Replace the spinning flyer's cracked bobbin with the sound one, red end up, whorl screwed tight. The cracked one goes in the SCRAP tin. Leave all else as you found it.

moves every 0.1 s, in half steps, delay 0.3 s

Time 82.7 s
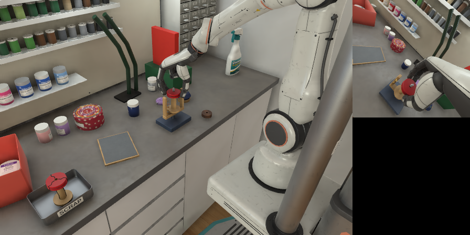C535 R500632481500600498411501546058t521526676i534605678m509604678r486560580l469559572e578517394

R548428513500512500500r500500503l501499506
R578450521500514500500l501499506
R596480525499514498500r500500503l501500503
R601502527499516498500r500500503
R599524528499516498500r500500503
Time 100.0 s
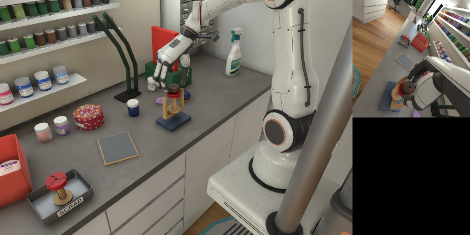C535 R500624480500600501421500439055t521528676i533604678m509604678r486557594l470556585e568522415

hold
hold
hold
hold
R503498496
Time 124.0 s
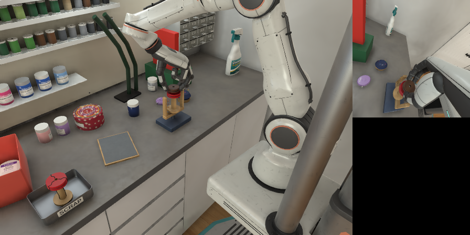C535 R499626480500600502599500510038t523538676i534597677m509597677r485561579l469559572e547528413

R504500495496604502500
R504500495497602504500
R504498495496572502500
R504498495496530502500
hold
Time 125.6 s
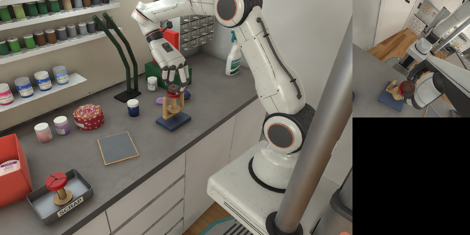C535 R500626480500600501582501443046t523533676i534600677m509600677r485561579l469559572e542535424

R504496498502394499500i499501500m500501500r500496506l501499507
R502496499502394499500r500499506
R502496499502392499500i500501500r500501505l500501504
R504498498502394499500r500500503
R504496495502396499500
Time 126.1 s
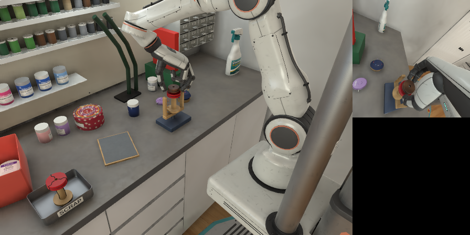C535 R500626480499600501596501529054t522528676i534603678m509604678r486556589l470555581e550526410

R504496495501398502500
R504498498501408502500
R504498498501418502500
R503498496501426502500
R504498498502442504500
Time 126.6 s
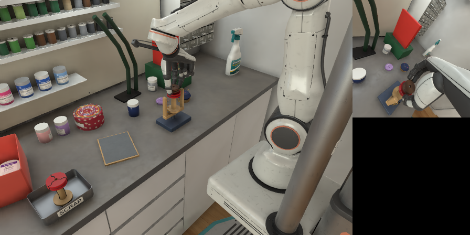C535 R500626480499600499521501598054t522528676i534604678m509604678r486557593l469556584e576517392

R504498498502458504500
R504498498501464502500
R504498498501466502500
R502500499501466502500
R503498501501466502500
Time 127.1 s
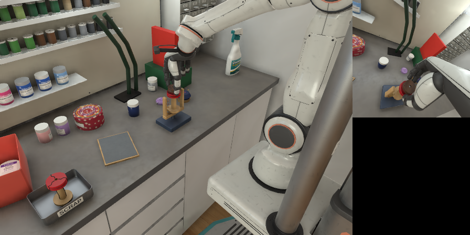C535 R500626480500600498466501594054t522528676i534604678m509604678r486557593l469556584e584517386

R503498501501466502500
R503498501501468502500
R503500501500468500500
R500498500500468500500
R500498500498468501500
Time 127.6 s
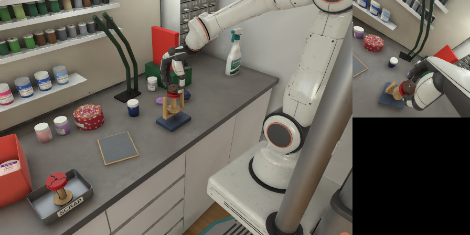C535 R500626480500600499440501580054t522529676i534604678m509604678r486557593l469556584e584517385

R502500499499468503500
R503500501501464502500
R503500501500458500500
R502500499498452501500
R500500500498450501500
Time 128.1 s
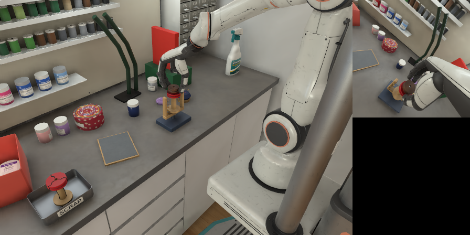C535 R500626480500600499419501558054t522529676i534604678m509604678r486557593l469556584e582517388

R503500501500446500500
R503500501499432498500
R502500499497420499500
R503502501497410499500
R503502501499402498500
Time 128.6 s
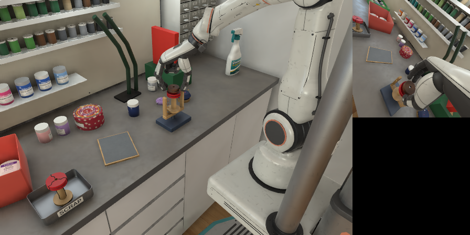C535 R500626480500600500401500516054t522529676i534604678m509604678r486557593l469556584e577518397

R502502499498396496500
R502502499495398496500
R502502499495432496500
R502502499498474496500
hold
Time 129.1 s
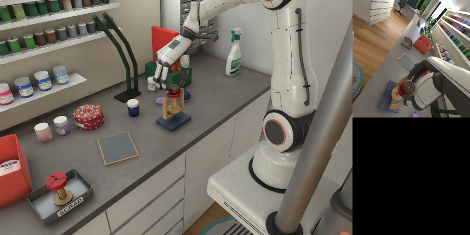C535 R500625480500600501432501427054t522529676i534604678m509604678r486557593l469556584e562527423

hold
Rt500502500i500499500m500498500
Rt500505500i500495500m500495500
hold
R504498498t500504500i500495500m500495500
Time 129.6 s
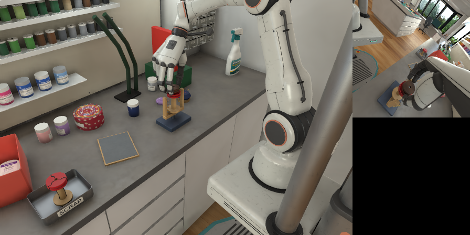C535 R500626480501600500449500414054t522529676i534604678m509604678r486557593l469556584e560528426

Rt500499500i500495500m500495500
R504498498500506500500t499500500i499500500m501500500
R502498499500542500500t500508499i499498500m500498499r500500499l501500499
R502498499500580500500t502520496i499493498m500493497r500500496l501500496
R504498498501596502500t503530492i499487496m499487495
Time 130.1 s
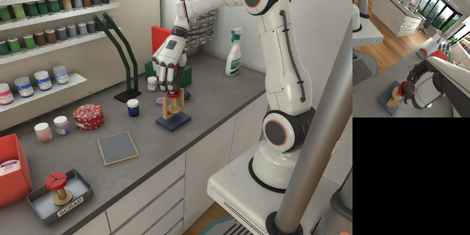C535 R500626480501600500448500414044t521533677i534597678m509597678r486557593l469556584e560528426

R503496496502598504500r500500496l501501496
R503496496502596504500t504529492i498486497m499486496r500500496l501501496
R503496496502590504500r500501496
R503496496504578503500r500501496l500501497
R503496496503564501500t505527493m500487496r500501496l500501497
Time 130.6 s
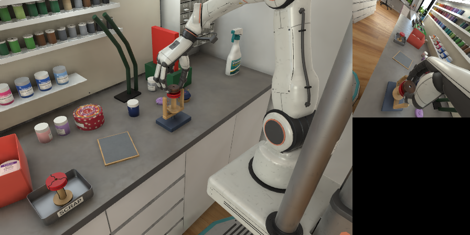C535 R500626480502600498403501475039t520536676i534596677m509596677r486557589l470557580e572520407

R503496496503556501500t504525494i499487497m500488496r500501496l500501497
R503496496503552501500t504523494i499488497r499501497l500501497
R503496496503544501500t504521494i499489497m500489496r499501497
R503496496502536499500t503519495m500490496r499502498l500501498
R501496497502534499500t503518496i499490498m500490497
